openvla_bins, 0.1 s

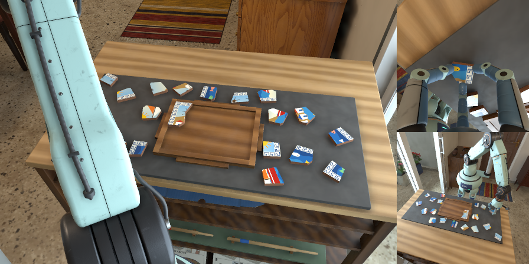R -312 -12 947, 5 67 74, 96 -23 15, 42, tips 0 -28 145, 25 15 145, -26 15 146. Base. Camera 718, -5 -66 -75

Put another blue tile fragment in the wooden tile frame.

128 128 128 128 128 128 48 128 129 128 127 127 128 129 128 128 128 128 128
